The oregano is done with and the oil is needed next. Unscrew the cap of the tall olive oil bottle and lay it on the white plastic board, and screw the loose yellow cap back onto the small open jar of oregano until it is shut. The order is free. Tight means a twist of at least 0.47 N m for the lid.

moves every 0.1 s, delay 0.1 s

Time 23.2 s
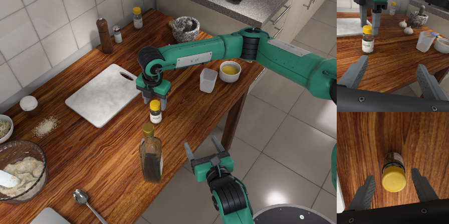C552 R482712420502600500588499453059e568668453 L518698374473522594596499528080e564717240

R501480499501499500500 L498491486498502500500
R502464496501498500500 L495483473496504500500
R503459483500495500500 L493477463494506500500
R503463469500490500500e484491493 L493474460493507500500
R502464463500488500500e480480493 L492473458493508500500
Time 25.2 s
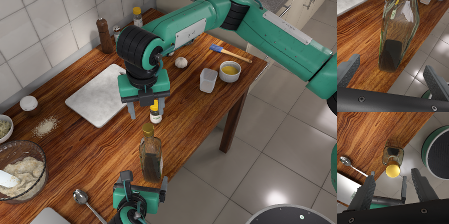C552 R479650361500600500598500519059e538618430 L477697344515557581599499483105e535679235

hold
hold
hold
hold
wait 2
L501499499
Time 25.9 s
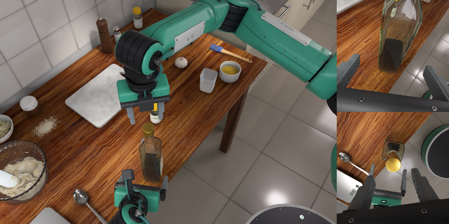C552 R479650360500600500598500519059e537618430 L477698344514558581599499484105e535679235

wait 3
R502511499 L503509512500501500500
R502522499 L505519525
R501528500 L507526535500502500500
R501526500 L507525536500502501500
R502521499 L507521530
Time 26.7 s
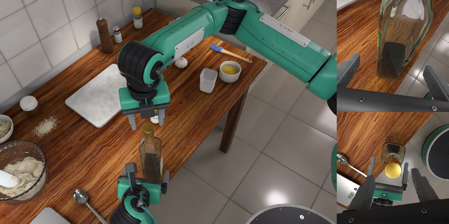C552 R479660361500600500598500519059e538623432 L479707355516558580598499481105e536682247

R502514499 L506515521
R501507498 L504507510
R501502498
hold
L501499499500500500460
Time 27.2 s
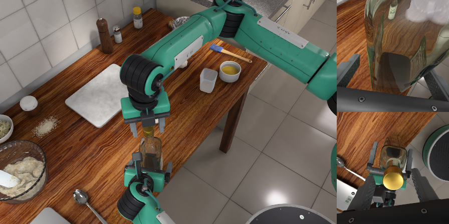C552 R479666360500600500598500519059e538624432 L480712363516558580598500481105e537683252

L501499500500500500460
L501498500500500500460
L501498499500500500460
L501498499500500500490
L501498499500500500490
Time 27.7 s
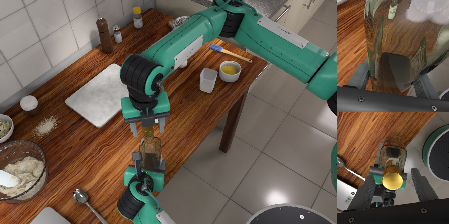C552 R480666361500600500598500519059e538624432 L480712363516558580598499481062e536683252

L501498499500500500490
hold
hold
hold
hold
